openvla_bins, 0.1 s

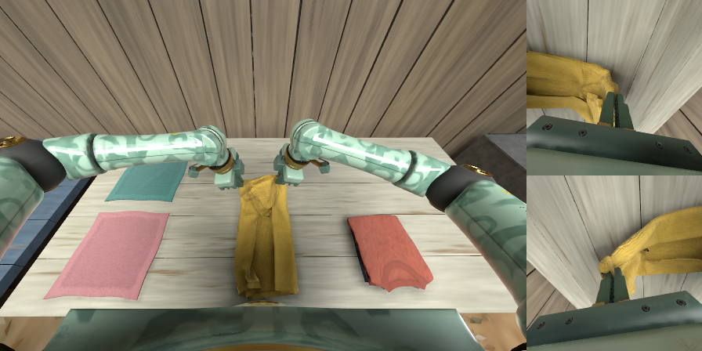R 52 13 573, -26 46 85, 1 88 -47, 3. L -78 23 580, 24 44 86, 0 -89 46, 4. Base. Head 0 52. Camera 1380, 0 -61 -79

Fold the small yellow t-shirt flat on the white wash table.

128 134 121 129 128 128 13 128 133 121 130 128 128 15 128 128 128 128 128
